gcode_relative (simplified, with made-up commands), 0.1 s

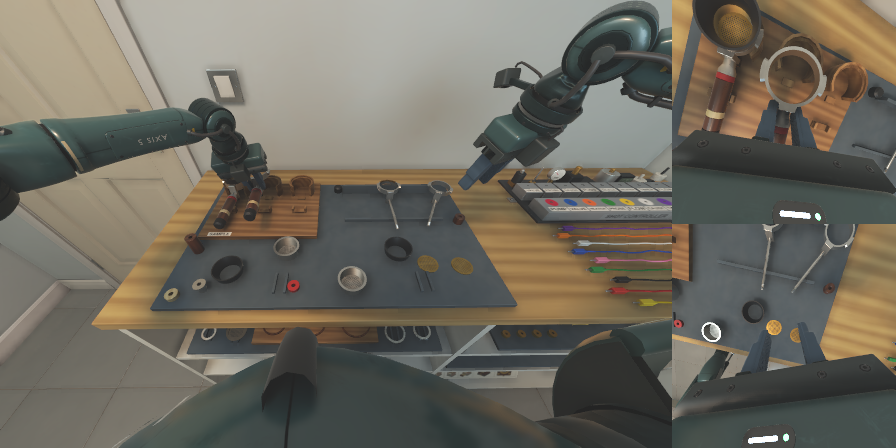R 425 -318 227, 28 9 -96, 30 -95 0, 39. L 639 129 110, 34 -12 -93, 1 -99 13, 20. Base. Camera 111 -12 456, 71 -10 -70, -14 -99 0

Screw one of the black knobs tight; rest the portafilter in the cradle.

T2 G91 G1 X6.0 Y-0.2 Z-0.5 A1.5 B-1.5 C-1.7 S0.0
